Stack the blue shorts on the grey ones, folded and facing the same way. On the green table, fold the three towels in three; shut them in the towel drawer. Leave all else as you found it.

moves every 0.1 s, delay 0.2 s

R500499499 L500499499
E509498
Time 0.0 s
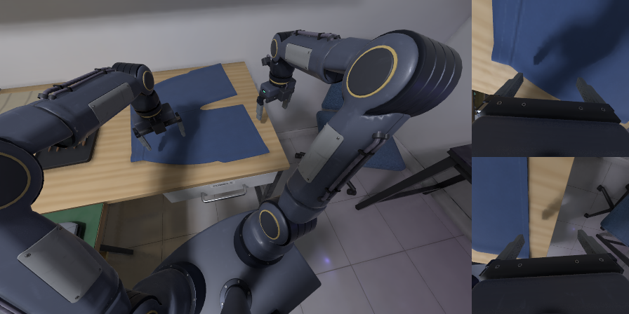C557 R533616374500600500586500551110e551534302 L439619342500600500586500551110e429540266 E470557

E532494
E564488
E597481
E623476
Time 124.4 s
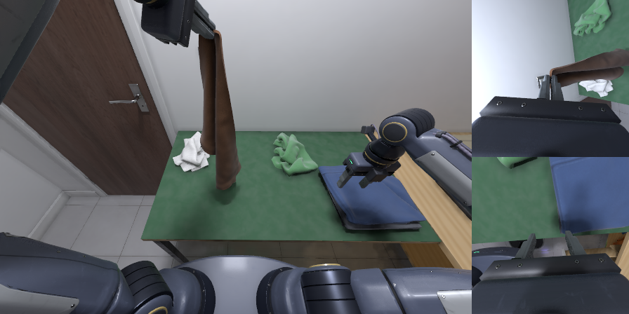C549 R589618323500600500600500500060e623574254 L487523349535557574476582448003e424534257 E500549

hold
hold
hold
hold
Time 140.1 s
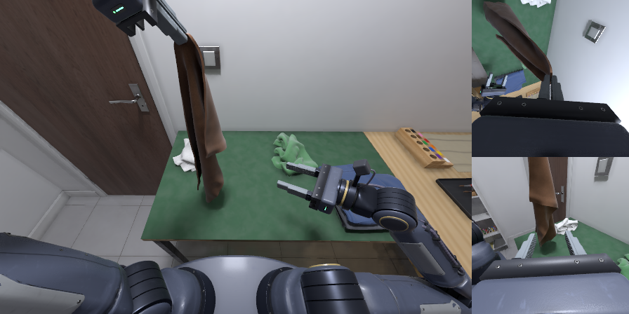C549 R530595318415518550550500586060e632632255 L475523339533574558489442581003e426534257 E500549

hold
hold
hold
hold
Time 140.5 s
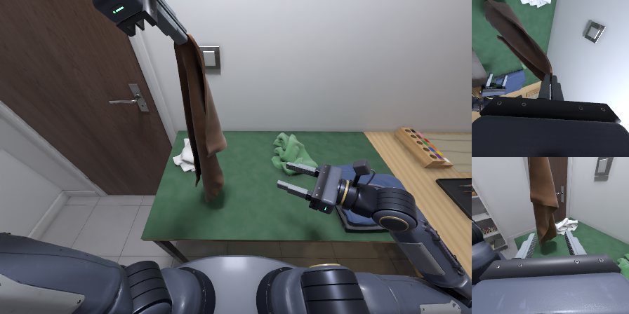C549 R530595318415518550550500586060e632632255 L475523339533574558489442581003e426534257 E500549

hold
hold
hold
hold
hold
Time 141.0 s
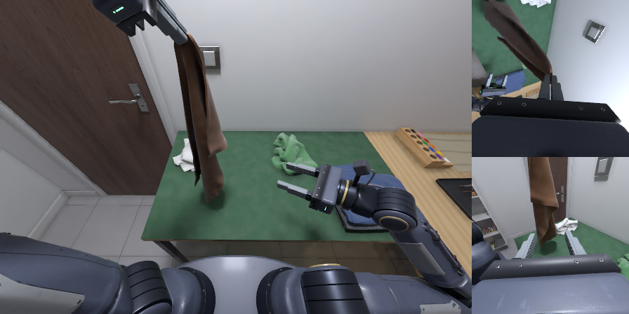C549 R530595318415518550550500586060e632632255 L475523339533574558489442581003e426534257 E500549

hold
hold
hold
hold
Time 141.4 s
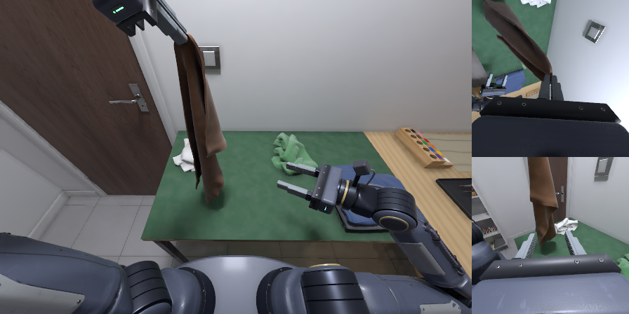C549 R530595318415518550550500586060e632632255 L475523339533574558489442581003e426534257 E500549

hold
hold
hold
hold
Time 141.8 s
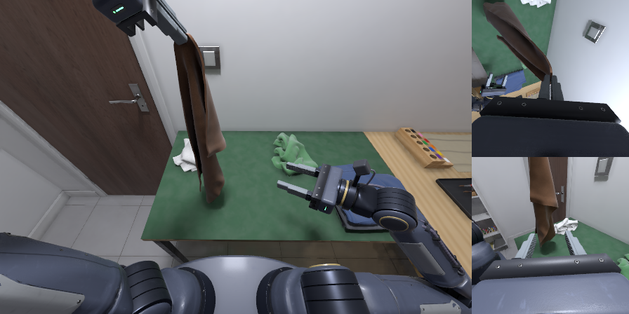C549 R530595318415518550550500586060e632632255 L475523339533574558489442581003e426534257 E500549

hold
hold
hold
hold
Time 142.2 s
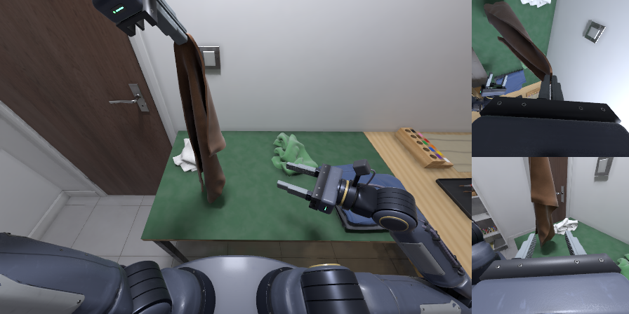C549 R530595318415518550550500586060e632632255 L475523339533574558489442581003e426534257 E500549

hold
hold
hold
hold
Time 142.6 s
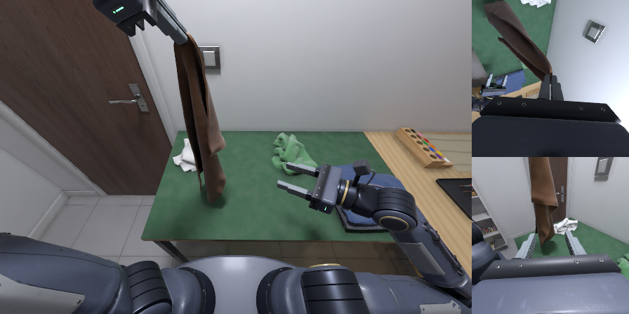C549 R530595318415518550550500586060e632632255 L475523339533574558489442581003e426534257 E500549

hold
hold
hold
hold
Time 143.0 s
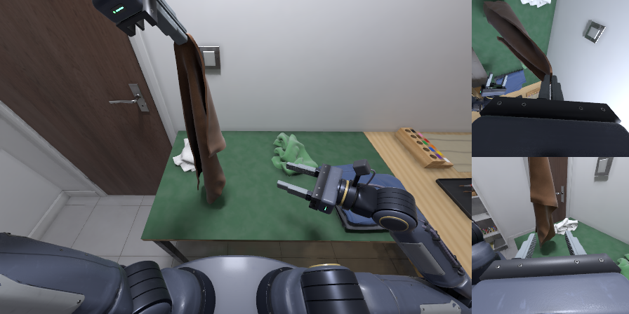C549 R530595318415518550550500586060e632632255 L475523339533574558489442581003e426534257 E500549

hold
hold
hold
hold
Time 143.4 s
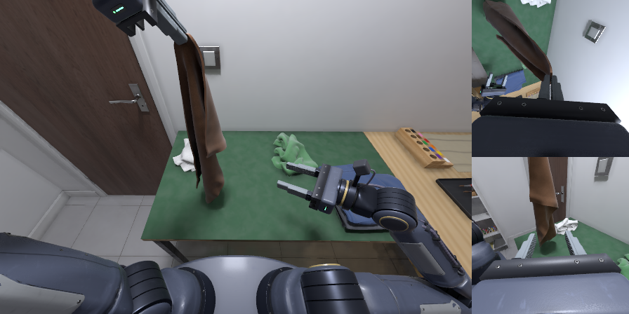C549 R530595318415518550550500586060e632632255 L475523339533574558489442581003e426534257 E500549

hold
hold
hold
R496498504500504500503 L503499505501496499500
R492496508500508500496e504471496 L506499511503492498500
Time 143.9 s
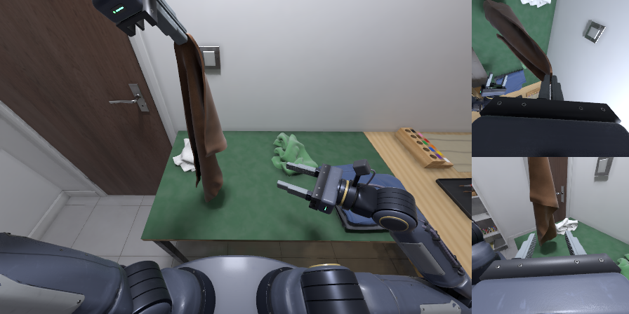C549 R530595318415518550550500586060e632632255 L475523339533574558489442581003e426534257 E500549

R491495510499510499500 L508500513505491498500
R492494510499511499494 L507499512505491498500
R492495510500511499504 L507499512505491498500
R491495509500510500490 L507499512505491498500
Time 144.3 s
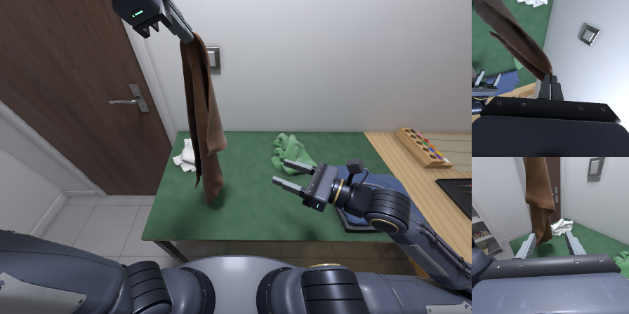C549 R528594321420519557558500581060e634621253 L478523343529571564481439577003e427534258 E500549

R491495509500510500500 L507499513505491498500
R492495509500510499496 L507499513505491498500
R492495509499510499500 L507500512504491498500
R491495509499510500500 L508499512504491498500
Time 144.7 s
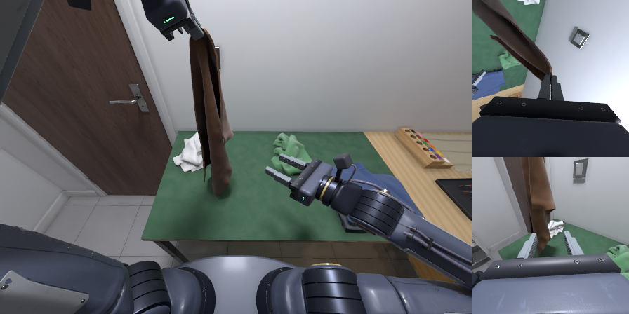C549 R524592326431520569571500571054e632596247 L481523349522566572470435569003e430533260 E500549

R489494510499510500500 L507499513504491499500
R488493511500511500500 L506499514504491499500
R487493511500511500500 L506499513504491499500e517499505
R486493511499511500503 L506499513503491500500e519499505
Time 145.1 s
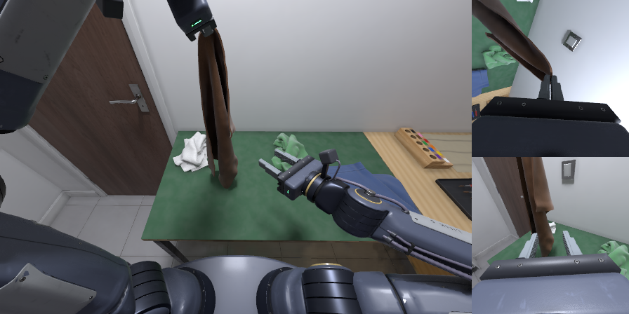C549 R520591330442522578580500560050e625578250 L485523355513562578460432561003e434532262 E500549

R487493511499511500500 L506499512503491500500
R487493511499511500497 L506499513503491500500
R487494510499511500500 L506499513504491500500
R486494510500511499493e458464503 L507499512504491500500
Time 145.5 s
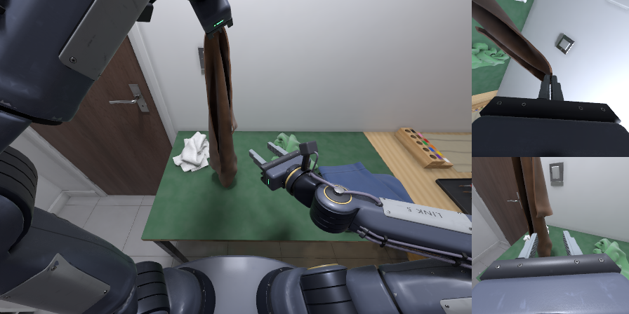C549 R516588334454523586588500548051e614561259 L487523361504559581453430554003e442532265 E500549

R487494510500511499500 L506499512504491499500
R488493509499510500500 L505499511503491499500
R492495505499506500500 L503499506
L501499501
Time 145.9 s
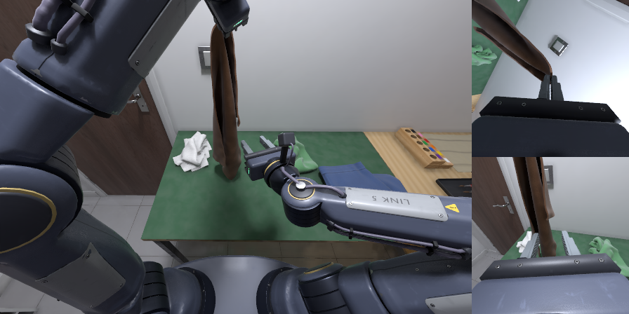C549 R510585339468523592594500533046e596545259 L490523366494555583447427544003e450532269 E500549

hold
hold
hold
hold
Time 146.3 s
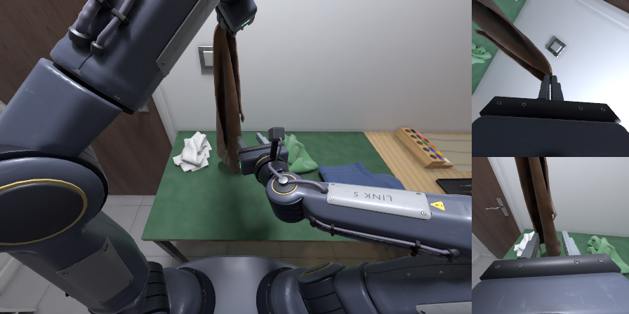C549 R508584342475525594597500526046e588540257 L492523369489553584444427539003e454533271 E500549

hold
hold
hold
hold
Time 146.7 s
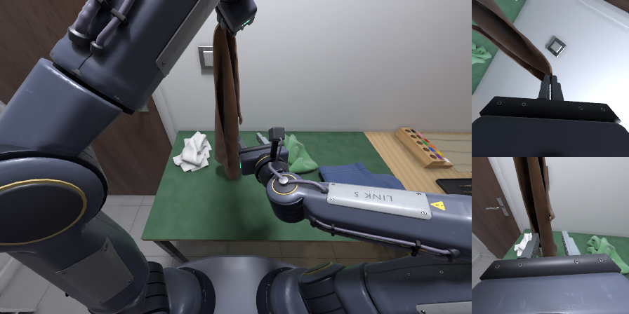C549 R508584342475525594597500526046e588540257 L492523369489553584444427539003e454533271 E500549

hold
hold
hold
hold
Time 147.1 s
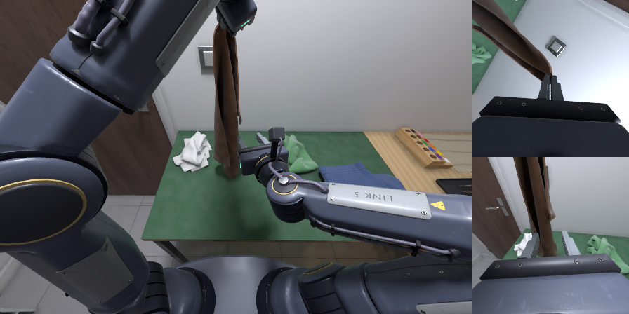C549 R508584342475525594597500526046e588540257 L492523369489553584444427539003e454533271 E500549

hold
hold
hold
hold
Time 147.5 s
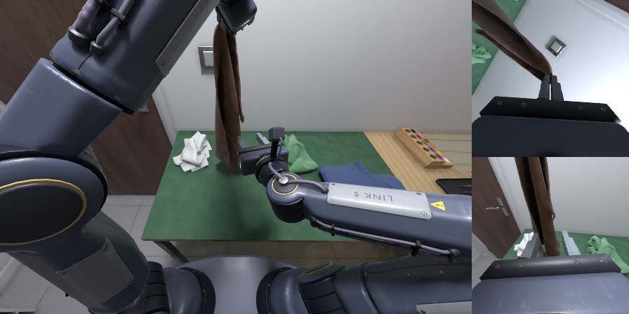C549 R508584342475525594597500526046e588540257 L492523369489553584444427539003e454533271 E500549

hold
hold
hold
hold
